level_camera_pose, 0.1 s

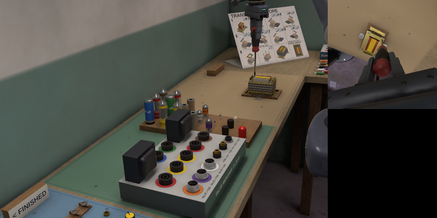R 353 291 1479, 1 100 0, -26 0 97, 32. Base. Camera 1329, -2 37 93, 100 7 0
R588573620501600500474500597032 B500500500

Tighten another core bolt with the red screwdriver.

R588574620501600501449499586023
